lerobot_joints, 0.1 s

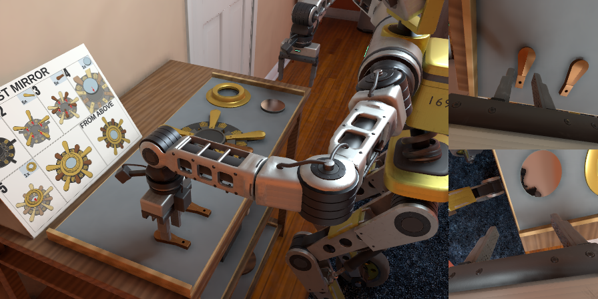R joints 108 52 -107 133 -84 81 -10, 315 -171 875, 0 0 -100, 100 -2 0, 90. L joints 66 84 -69 90 -93 87 6, 386 506 833, 0 0 -100, -1 -100 0, 31. Torso joints 319. Base. Camera 63 972 1457, 32 -73 -60, -91 -41 1
{"right_j1.pos": 108.2, "right_j2.pos": 52.2, "right_j3.pos": -107.3, "right_j4.pos": 133.3, "right_j5.pos": -84.0, "right_j6.pos": 80.5, "right_j7.pos": -10.2, "right_grip.pos": 82, "left_j1.pos": 65.9, "left_j2.pos": 84.0, "left_j3.pos": -69.3, "left_j4.pos": 90.4, "left_j5.pos": -92.5, "left_j6.pos": 86.9, "left_j7.pos": 5.6, "left_grip.pos": 28, "t1.pos": 319.1, "forward.pos": 0.0, "left.pos": 0.0, "turn_left.pos": 0.0}

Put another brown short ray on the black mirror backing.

{"right_j1.pos": 108.2, "right_j2.pos": 52.2, "right_j3.pos": -107.3, "right_j4.pos": 133.3, "right_j5.pos": -84.0, "right_j6.pos": 80.5, "right_j7.pos": -10.2, "right_grip.pos": 82, "left_j1.pos": 65.9, "left_j2.pos": 84.1, "left_j3.pos": -69.2, "left_j4.pos": 90.7, "left_j5.pos": -92.7, "left_j6.pos": 86.7, "left_j7.pos": 5.5, "left_grip.pos": 28, "t1.pos": 319.1, "forward.pos": 0.0, "left.pos": 0.0, "turn_left.pos": 0.0}
